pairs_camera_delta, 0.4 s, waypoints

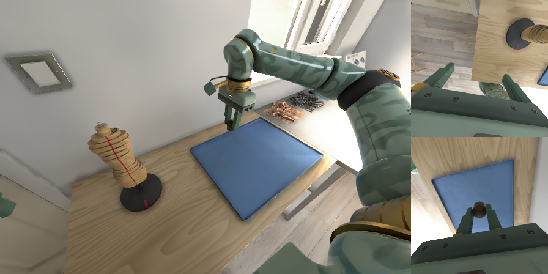R 89 -48 470, 0 74 67, -55 -56 62, 29. L -364 127 189, 0 74 67, 88 -31 35, 110. Base. Head -28 42. Camera 519, 0 -74 -67

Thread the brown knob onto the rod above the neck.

R: position x=-106 y=-30 z=-63 rotation rx=+0.2 ry=-0.3 rz=-0.6 grip=-2 | L: position x=+0 y=+0 z=+0 rotation rx=+0.1 ry=+0.0 rz=+0.0 | base forward=+0 left=+0 turn_left=+0.0
